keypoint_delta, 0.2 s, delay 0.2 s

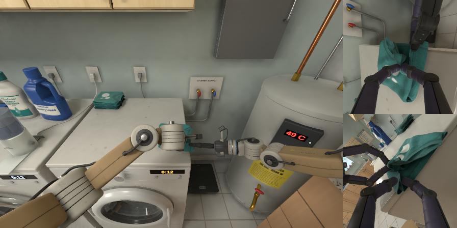R 97 474 419, -92 25 30, 39 70 60, 7, tips 0 -13 146, 0 11 146. L 41 443 428, 17 72 67, 10 67 -74, 0, tips 0 10 144, 0 -6 144. Base. Head -3 36. Camera 493, 0 59 81, 100 0 0

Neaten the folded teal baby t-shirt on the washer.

R502500502503505505497495496t500508500i500494500 L500500500t500484492i500522488 B500500500
